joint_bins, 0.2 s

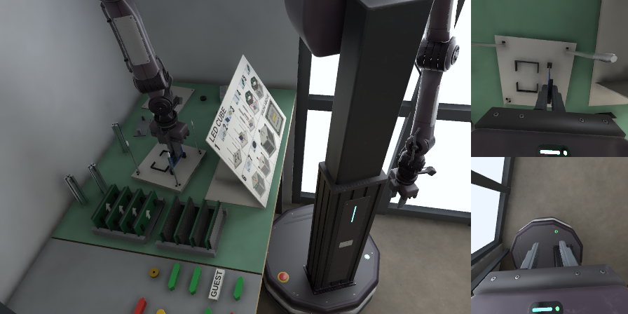R joints -2 15 -128 26 11 -15 -145, -40 -258 592, 0 0 -100, -100 0 0, 40. L joints -22 100 -60 107 -7 -8 61, 125 495 904, 0 0 -100, -58 -82 0, 8. Torso joints 940. Base. Camera -739 412 1724, 69 -9 -72, -21 -97 -8

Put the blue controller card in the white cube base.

128 128 128 128 128 128 128 93 128 124 129 125 127 127 127 0 128 128 128 128
